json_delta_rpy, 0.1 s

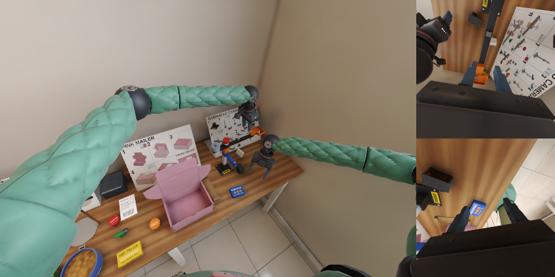R 619 -326 112, -25 21 -95, -60 -80 -2, 76. L 805 -278 309, 6 -13 -99, 91 41 0, 37. Base. Camera 149 -14 864, 72 -5 -69, -7 -100 0

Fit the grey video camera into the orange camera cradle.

{"right": {"position": {"x": 18.8, "y": 0.6, "z": -5.9}, "rotation": {"roll": 3.1, "pitch": 3.3, "yaw": -6.6}}, "left": {"position": {"x": -7.2, "y": 23.7, "z": 10.8}, "rotation": {"roll": 0.7, "pitch": 0.6, "yaw": 0.0}}}
